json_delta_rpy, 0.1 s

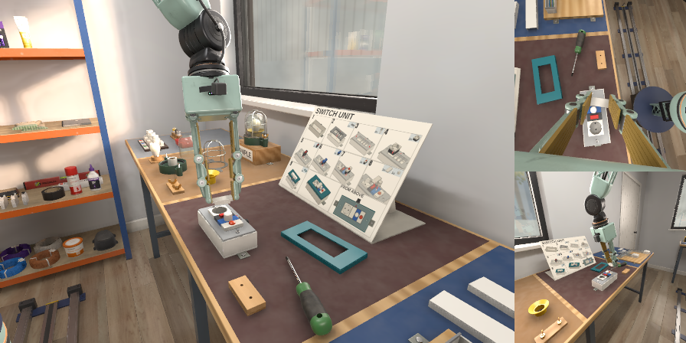R 625 -151 142, -9 -33 -94, -97 26 0, 44. Base. Camera 412 -710 390, 45 83 -33, 87 -48 -3

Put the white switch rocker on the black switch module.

{"arm": {"position": {"x": 5.2, "y": 11.8, "z": -6.7}, "rotation": {"roll": -0.4, "pitch": -0.1, "yaw": 4.2}, "grip": 0.14}}
